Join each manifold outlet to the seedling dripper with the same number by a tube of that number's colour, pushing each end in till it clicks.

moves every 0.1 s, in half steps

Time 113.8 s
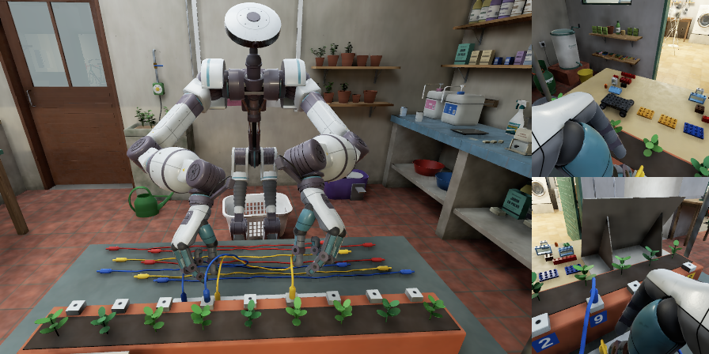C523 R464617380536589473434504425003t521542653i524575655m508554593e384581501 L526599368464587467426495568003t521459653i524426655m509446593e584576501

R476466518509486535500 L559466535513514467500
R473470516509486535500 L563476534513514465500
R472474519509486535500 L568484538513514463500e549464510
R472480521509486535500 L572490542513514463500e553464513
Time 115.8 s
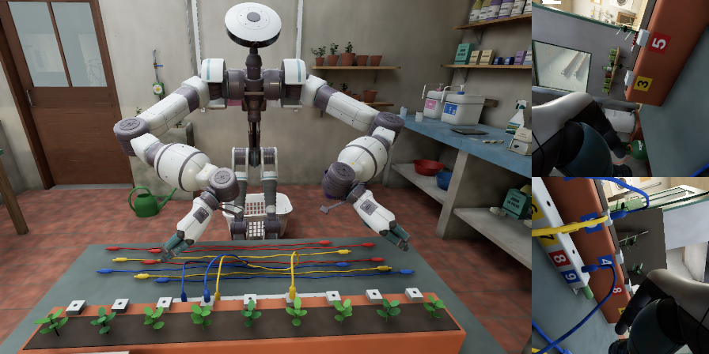C523 R433622401428568489496480402003t521542653i524575655m508554593e379563495 L599619408574567496487520597003t521459653i524426655m509446593e625562524

R489560511509488533500 L530578519511512469500e497522506
R491566509507488530500 L524584516510510473500e490528503
R495564507504492518500 L515578509505506484500e486528501
R496558504 L506564503e486524499
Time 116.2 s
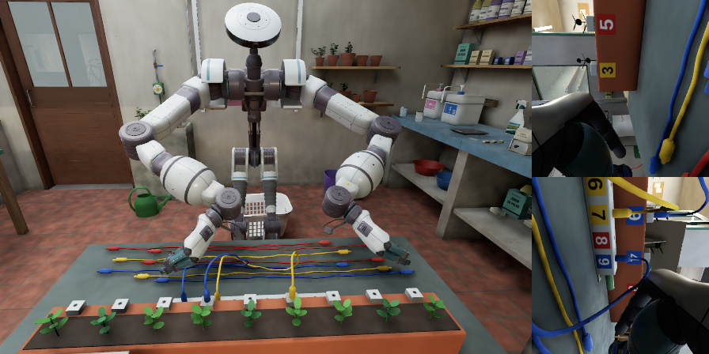C523 R431633402417554486507484401003t521542653i524575655m508554593e383567494 L605633411585553495496515599003t521459653i524426655m509446593e624567525

R496534502500500502500 L502536502
hold
R500500500
hold
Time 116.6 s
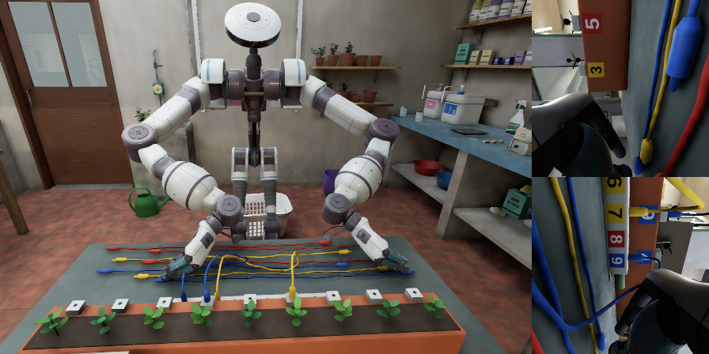C523 R431639403416553486507485401003t521542653i524575655m508554593e384569494 L605639412585552494497515599003t521459653i524426655m509446593e623569525

R502504500 L500504500
R506518495 L496518500
R509532491 L492530503
R509528487e522510494 L492526503
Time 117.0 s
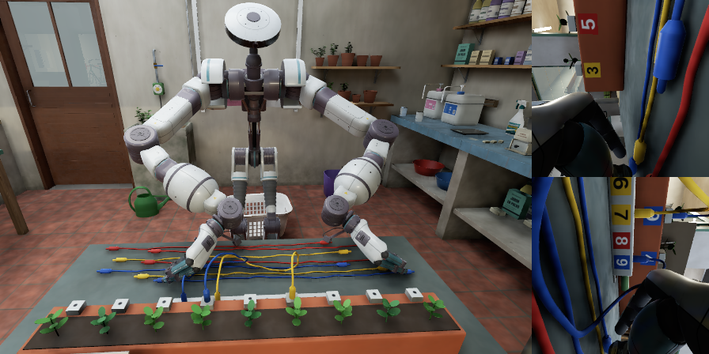C523 R432642402416553486507485401003t521542653i524575655m508554593e386571494 L605642412585552495497515599003t521459653i524426655m509446593e621571525

R505512484e515498493
R501504484 L500498500500500500500
R501508490 L500502502
R501512494 L500510500
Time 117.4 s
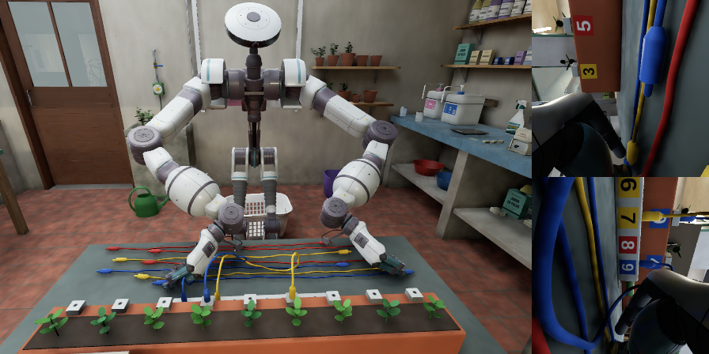C523 R432644399416553486507485401003t520541653i524575655m508554593e389571493 L604644412585552495497515599003t521459653i524426655m509446593e621571525

R500514496 L502518500
Rt504501500 L500516498
Rt506501500 Lt501500501
Rt508502500 Lt503500501
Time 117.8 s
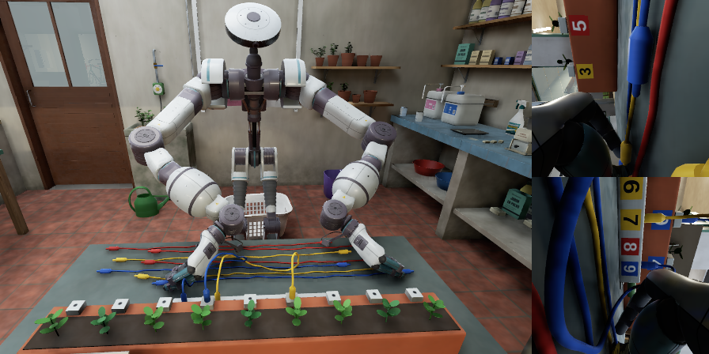C523 R433645399416553486507485401004t516541653i524575655m508554593e390571493 L604646412585552495497515599002t518458653i524426655m509446593e620572525

Rt509502500 Lt504500501
Lt505500501
Rt510502500
Rt511502500 Lt506501501
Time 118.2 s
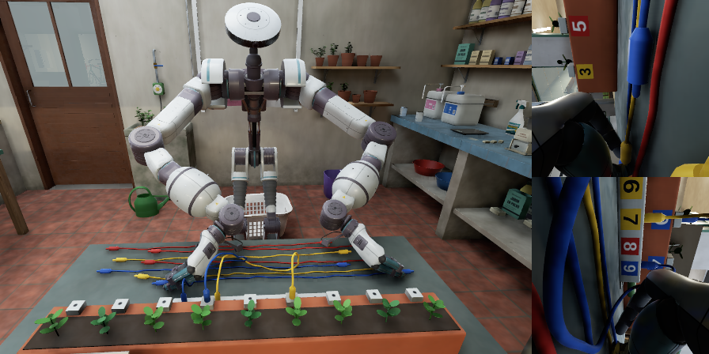C523 R433645399416553486507485401003t517541653i524575655m508554593e390571493 L604645412585552495497515599001t518458653i524426655m509446593e620572525

Rt508503500i500499500 Lt504498500i500502500
R498510498t505505500i500495500 L502508498t503494500i500505500
R498512498t504505500 L502510498i501505500
Ri500495500 Lt503494500i501506500
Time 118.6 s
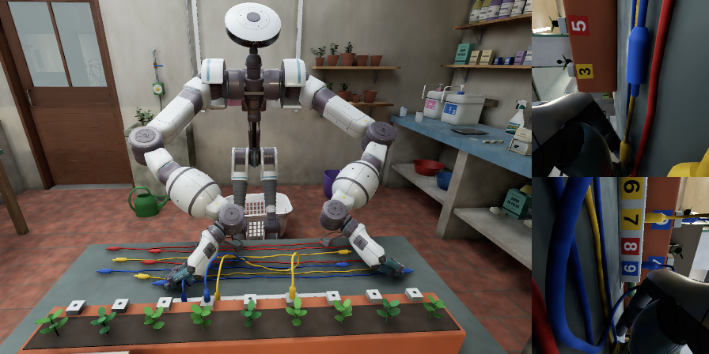C523 R433645399416553486507485401001t516542653i524571655m508554593e390572493 L604646412585552495497515599000t518455654i524428655m509446593e620573525

Rt505500500i501495500 Lt503498499i500503499
Ri501495500 Lt504492498i501509498m500500498
Ri501494499 Lt504491498
R496502498i501493499 L502500500m500500497
